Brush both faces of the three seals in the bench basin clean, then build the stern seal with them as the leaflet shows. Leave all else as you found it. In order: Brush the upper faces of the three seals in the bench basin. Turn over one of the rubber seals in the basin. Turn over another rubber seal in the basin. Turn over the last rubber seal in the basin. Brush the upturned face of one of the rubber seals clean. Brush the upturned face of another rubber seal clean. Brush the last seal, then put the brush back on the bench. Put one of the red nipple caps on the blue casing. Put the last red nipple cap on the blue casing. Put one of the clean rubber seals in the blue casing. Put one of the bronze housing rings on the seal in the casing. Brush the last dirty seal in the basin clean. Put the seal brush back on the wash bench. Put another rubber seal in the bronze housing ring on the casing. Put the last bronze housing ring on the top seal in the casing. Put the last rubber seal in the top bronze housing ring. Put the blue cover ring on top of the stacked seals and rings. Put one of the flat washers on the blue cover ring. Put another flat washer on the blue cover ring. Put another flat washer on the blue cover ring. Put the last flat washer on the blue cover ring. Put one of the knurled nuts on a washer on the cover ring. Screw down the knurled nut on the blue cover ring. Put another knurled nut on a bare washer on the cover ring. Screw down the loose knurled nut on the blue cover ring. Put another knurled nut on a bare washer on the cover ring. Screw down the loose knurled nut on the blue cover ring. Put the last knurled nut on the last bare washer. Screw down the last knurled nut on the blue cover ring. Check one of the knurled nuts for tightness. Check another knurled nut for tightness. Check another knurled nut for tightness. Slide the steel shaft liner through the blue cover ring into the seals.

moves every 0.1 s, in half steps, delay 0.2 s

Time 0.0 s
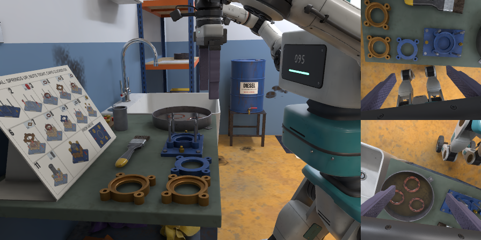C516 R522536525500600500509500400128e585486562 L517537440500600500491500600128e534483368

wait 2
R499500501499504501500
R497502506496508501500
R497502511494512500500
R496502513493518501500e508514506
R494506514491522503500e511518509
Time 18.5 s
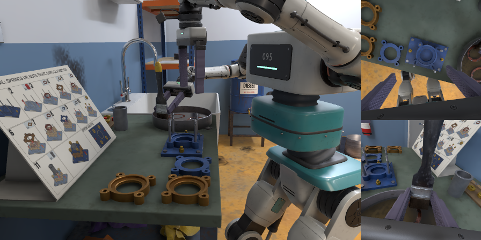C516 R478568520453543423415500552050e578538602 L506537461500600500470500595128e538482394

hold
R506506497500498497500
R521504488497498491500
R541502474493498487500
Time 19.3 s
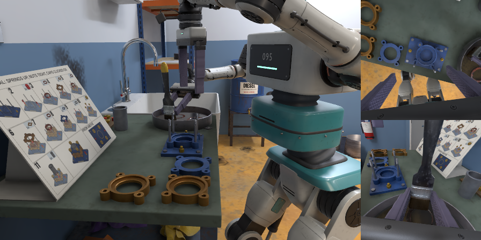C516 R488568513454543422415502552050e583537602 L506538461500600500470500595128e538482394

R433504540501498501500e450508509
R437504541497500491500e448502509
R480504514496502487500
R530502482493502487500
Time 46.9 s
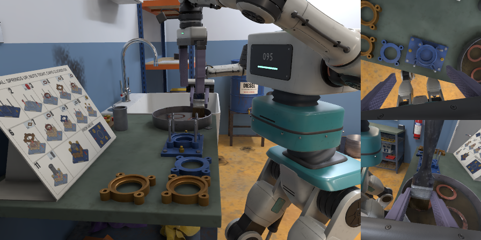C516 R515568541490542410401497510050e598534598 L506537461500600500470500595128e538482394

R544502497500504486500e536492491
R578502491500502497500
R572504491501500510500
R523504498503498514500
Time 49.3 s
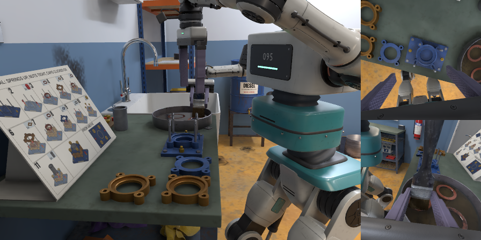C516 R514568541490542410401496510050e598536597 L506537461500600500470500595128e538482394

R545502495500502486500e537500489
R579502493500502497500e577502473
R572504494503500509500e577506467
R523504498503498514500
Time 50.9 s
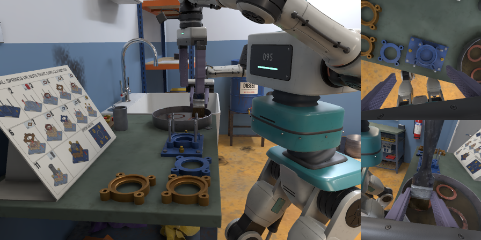C516 R514568541490542410401496510050e598537597 L506537461500600500470500595128e538483394

R544502497499504487500e536500488
R579502493500502497500e578508472
R574504493503500509500e578508466
R524502496503498514500
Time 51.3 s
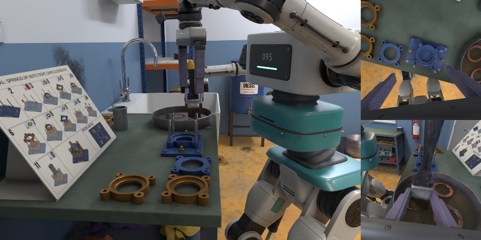C516 R513568541492542410401505511050e591535600 L506537461500600500470500595128e538482394

R477502502503498514500
R470502504501498510500
hold
hold
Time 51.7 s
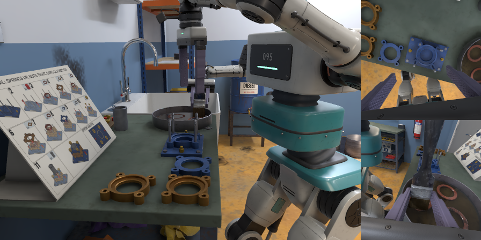C516 R516568541489543410401495510050e599537597 L506537461500600500470500595128e538482394

hold
R467490501501494499500
R436480500503486497500
R419484497501480496500
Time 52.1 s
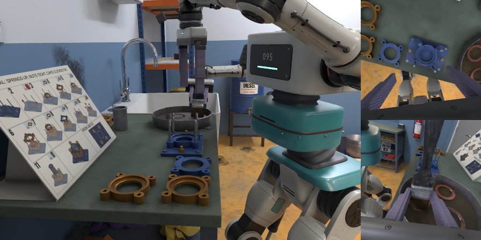C516 R515568541489543410401495509050e598537597 L506537461500600500470500595128e538482394

R415494498499480496500e365474524
R412498498500478494500e360468510
R415502498501480496500
R441514499500488497500
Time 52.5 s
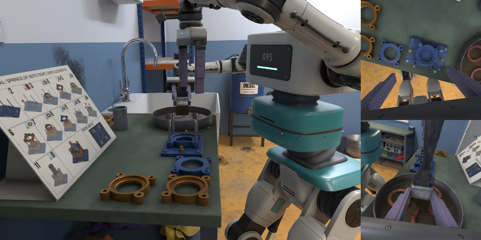C516 R496566541505543410400499493050e572532604 L506537461500600500470500595128e538483394

R472524499500494500500
R490518501
hold
hold
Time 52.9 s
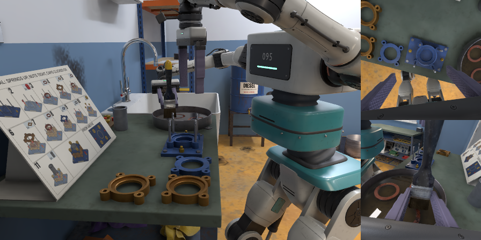C516 R485568541515543411401500484050e549524603 L506537461500600500470500595128e538482394

hold
R527502505503500492500
R556502509503502486500
R580502514500500497500
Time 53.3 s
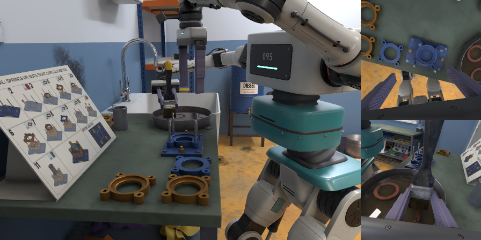C516 R486569541515543411401501484050e549524603 L506537461500600500470500595128e538482394

R583506514498498510500
R525504503497498514500
R458502494498498513500
R415504487501498501500
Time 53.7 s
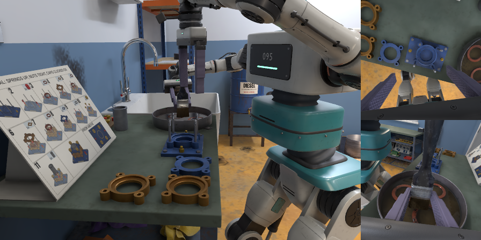C516 R500569543513543411401499485050e565530605 L506537461500600500470500595128e538482394

R418504487504500490500
R477504497505502485500
R545502506503504486500
R586502514501502499500
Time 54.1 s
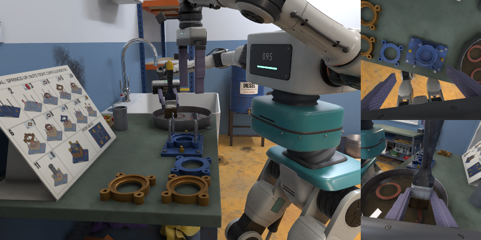C516 R486569541516543411401502483050e550524603 L506538461500600500470500595128e538482394

R586504514501500510500
R527504505498498513500
R458502494498496513500
R418504487500498503500
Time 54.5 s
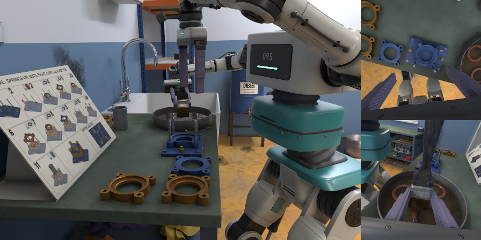C516 R500569543513543411401499486050e565529605 L506537461500600500470500595128e538482394

R418504487503502492500
R477504497506504486500
R544502508506504486500
R585502516501502499500
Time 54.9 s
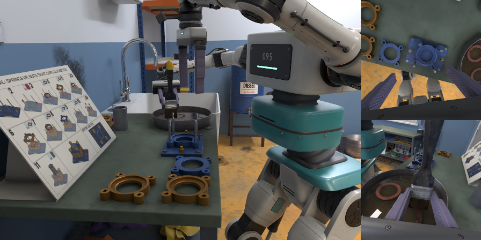C516 R486569541516542411401502483050e550523603 L506538461500600500470500595128e538482394

R587504516498498510500e599538507
R527504505498498513500
R459502492498498513500
R418504487500498503500
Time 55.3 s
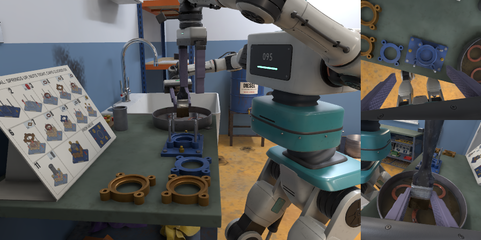C516 R500569543513543410401499485050e565528605 L506537461500600500470500595128e538483394

R420504489504500490500
R480504497506502486500
R545502506504504487500
R585502516500502497500
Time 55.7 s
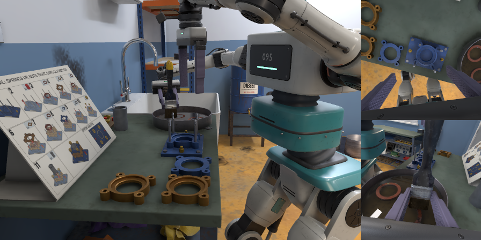C516 R486569541516542411401502483050e549524603 L506538461500600500470500595128e538483394

R586504517500500508500
R527504508500498514500
R458502499498498513500
R411504494501498501500
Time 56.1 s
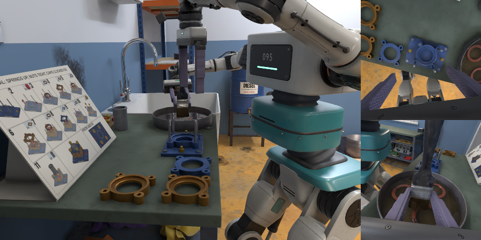C516 R500569543513543411401499485050e564528605 L506537461500600500470500595128e538483394

R408504494504500490500
R476502504503502486500
R553502518504504487500
R599502527501502499500
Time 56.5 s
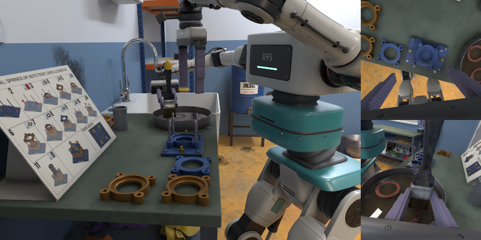C516 R484569542516542411401502483050e548523603 L506538461500600500470500595128e538483394

R597506526500500508500e612538509
R525502509498498516500e542524501
R451502495498498513500
R404504487501498501500
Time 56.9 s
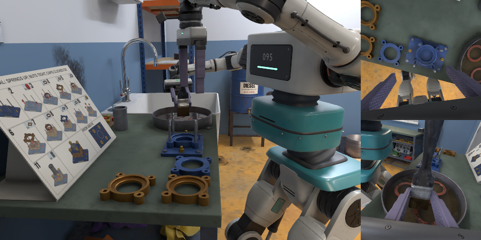C516 R501569547513543411401499485050e565528605 L506537461500600500470500595128e538483394

R407504487504500490500
R476502498505502485500
R554502512504504487500
R600502520501504499500
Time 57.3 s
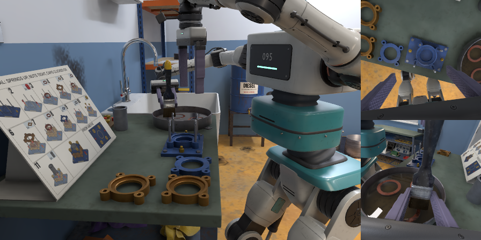C516 R484569545516543411402502483050e547523603 L506538461500600500469500595128e538482394

R599506519500500508500
R527502505497498514500
R451502492498498513500
R411504486500498503500
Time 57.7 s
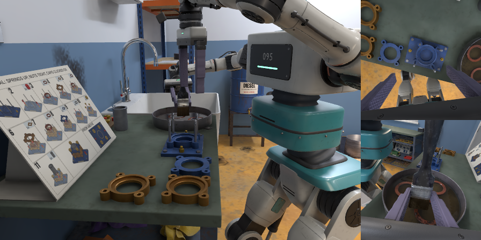C516 R501569548513543411401499485050e565528605 L506537461500600500470500595128e538482394

R411506486504500493500
R446502491504502493500
R480504497
hold
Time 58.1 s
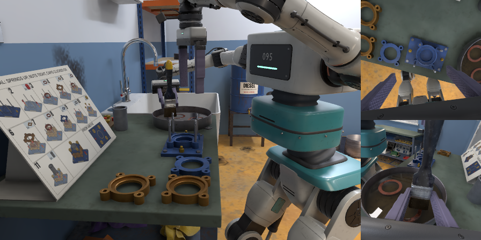C516 R484569545516542411401501483050e548523603 L506537461500600500470500595128e538482394

hold
hold
R497502525
R501500547500502500500
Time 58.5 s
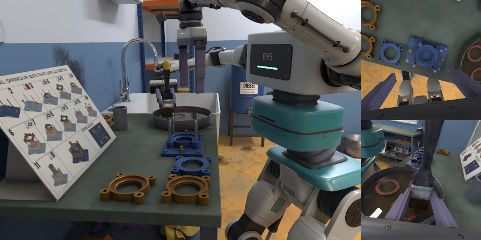C516 R483569545515543411401501484050e546522602 L506537461500600500470500595128e538482394

R530500540502502493500
R563502522502500487500
R590502516500500497500e592534514
R592504514500498508500
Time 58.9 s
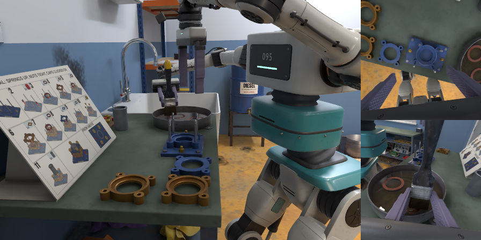C516 R485569552515543411401503485050e548522603 L506538461500600500470500595128e538482394

R524502502497498514500
R449502491498498513500
R403502483500498503500
R403504486503500492500
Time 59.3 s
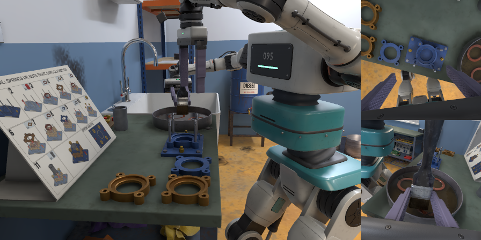C516 R498569554513542410401497485050e564528605 L506537461500600500470500595128e538482394

R473502495506502486500
R551502507506504486500
R596502516501502499500
R596504516498498510500
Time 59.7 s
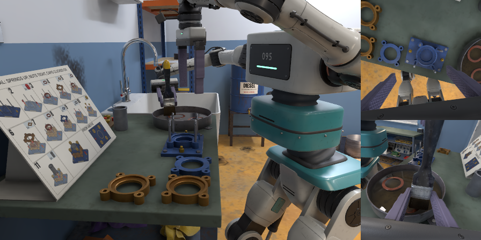C516 R486568552516543411401504484050e546522602 L505538461500600500470500595128e538482394

R525502506495498515500
R448502498497498511500
R403502494501498501500
R405504494504500490500
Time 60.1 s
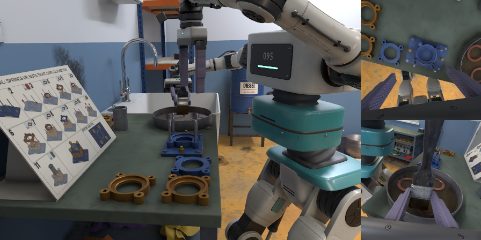C516 R498569554513542410401497485050e564527605 L506537461500600500470500595128e538482394

R474504502506502486500
R548502515504502487500
R587502524501502499500
R584504521498500510500e596536513
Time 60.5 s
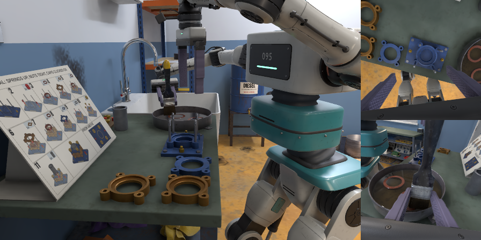C516 R485569553516542411401503484050e546521602 L505538461500600500470500595128e538482394

R524504507497498514500e541522502
R456502495498498513500
R422502489501498501500
R428504489504500490500
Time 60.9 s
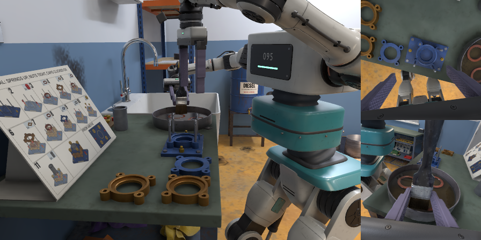C516 R496569557513542410401497485050e562527605 L506537461500600500470500595128e538482394

R479504495506502486500
R537502506504504487500
R578502514500502497500
R582504513498500510500
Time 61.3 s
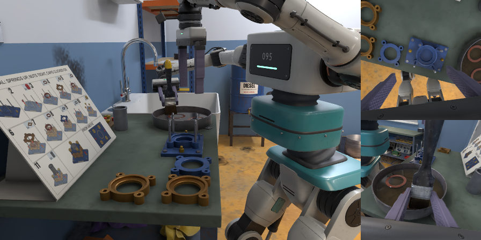C516 R487569556516543411401504484050e547522603 L505538461500600500470500595128e538482394

R525504503497498514500
R461502494498498513500
R424502487501498501500
R428504489504500490500
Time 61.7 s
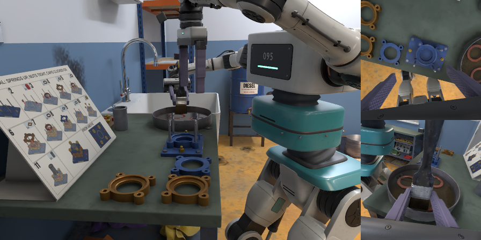C516 R496569557513542410401497485050e562527605 L506537461500600500470500595128e538482394

R477504497505502485500
R537502506503504486500
R578502514501502499500
R583504514500500511500
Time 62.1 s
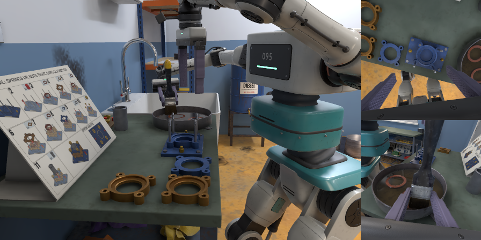C516 R487569556516542411401505484050e547522602 L505538461500600500470500595128e538482394

R525504503497498514500
R459502492497498511500
R424502487501498501500
R429504490503502492500
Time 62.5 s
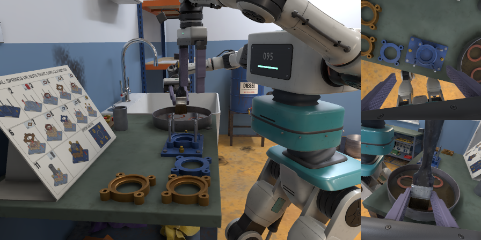C516 R496569557513542410401497484050e561526605 L506537461500600500470500595128e538482394

R482504498503502486500
R537502506504502487500
R576502513503502497500e585532516
R583504514500500508500
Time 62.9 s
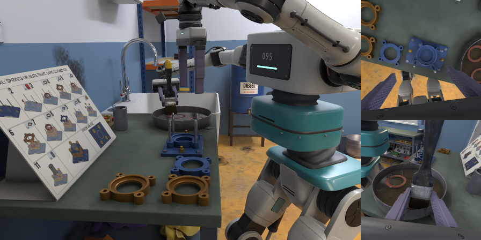C516 R487569556516542411401504484050e547522603 L506538461500600500470500595128e538482394

R527504505497498514500
R461502494498498513500
R425502486501498501500
R430504487503502492500
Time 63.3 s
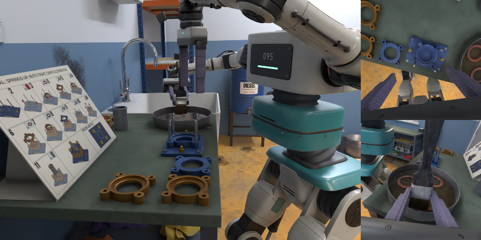C516 R496569557513542410401497484050e561527605 L506537461500600500470500595128e538482394

R480504497503502486500
R538502508503502486500
R578502514503502497500
R583504514498500510500
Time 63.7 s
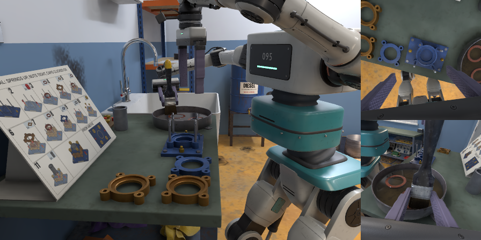C516 R487569555516542411401504484050e547522603 L506538461500600500470500595128e538482394

R527504505497498514500
R461502494498498513500
R427502487501498501500
R430504487504502490500
